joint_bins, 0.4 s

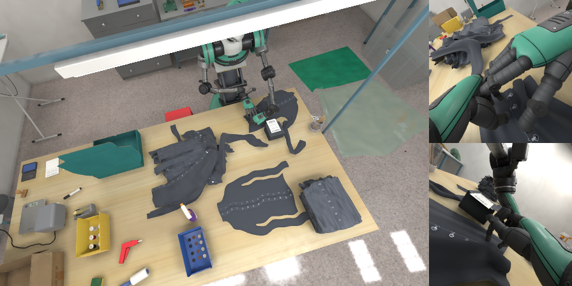R joints 39 16 -55 106 -22 -65 57, 570 34 48, 50 7 -86, 86 12 50, 31, tips 71 80 92, 23 133 107, 2 119 125, -16 97 121, -31 66 104. L joints 74 4 -34 35 72 -86 -61, 622 38 28, -23 -7 -97, -18 98 -3, 14, tips 15 -26 125, 15 -68 126, 7 -43 74, -10 -40 66, -22 -39 59. Torso joints 179. Base. Camera 1425 -381 1450, -44 3 -90, 24 97 -8

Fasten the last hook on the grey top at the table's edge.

128 128 128 128 128 128 128 42 127 121 131 123 105 143 128 101 139 129 116 134 128 135 126 128 128 128 128 128 128 128 38 128 128 128 128 129 128 128 128 128 128 128 128 128 128 128 128 128 128 128
